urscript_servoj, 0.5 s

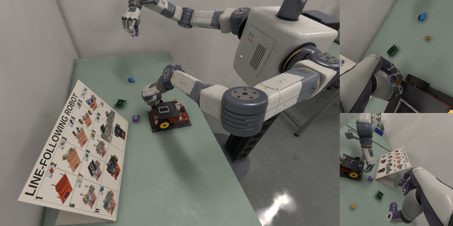R joints 64 57 -37 78 115 -82 -51, 588 -319 288, 12 32 -94, 35 87 34, 27, tips 17 18 106, 16 76 107, 6 44 74, -10 40 66, -22 39 59. L joints 91 20 -107 98 57 -49 57, 555 -42 85, 0 1 -100, -80 60 0, 10, tips 16 -33 124, 23 -58 125, 5 -59 125, -10 -41 57, -22 -41 52. Torso joints 721. Base. Camera 646 549 657, -20 -65 -73, -97 25 4
servoj([1.1253, 1.0033, -0.6522, 1.3557, 2.0110, -1.4247, -0.8985]) # right
rq_move(183) # right
set_thumb([0.017, 0.018, 0.106]) # right
set_index([0.016, 0.076, 0.107]) # right
set_middle([0.006, 0.044, 0.074]) # right
set_ring([-0.010, 0.040, 0.066]) # right
set_little([-0.022, 0.039, 0.059]) # right
servoj([1.5914, 0.3534, -1.8668, 1.7114, 0.9926, -0.8572, 0.9898]) # left
rq_move(228) # left
set_thumb([0.016, -0.033, 0.124]) # left
set_index([0.023, -0.058, 0.125]) # left
set_middle([0.005, -0.059, 0.125]) # left
set_ring([-0.010, -0.041, 0.057]) # left
set_little([-0.022, -0.041, 0.052]) # left
set_torso([0.721])
set_base([0.000, 0.000, 0.0000])

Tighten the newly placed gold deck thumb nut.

servoj([1.1267, 1.0019, -0.6538, 1.3510, 2.0112, -1.4263, -0.9009]) # right
set_ring([-0.010, 0.040, 0.065]) # right
set_little([-0.021, 0.039, 0.059]) # right
servoj([1.5371, 0.3794, -1.7971, 1.5000, 1.7304, -0.6994, -0.2828]) # left
rq_move(255) # left
set_thumb([0.016, -0.050, 0.119]) # left
set_index([0.022, -0.051, 0.123]) # left
set_middle([0.006, -0.052, 0.122]) # left
set_ring([-0.010, -0.043, 0.056]) # left
set_little([-0.022, -0.042, 0.051]) # left
set_base([0.000, 0.000, 0.0002])
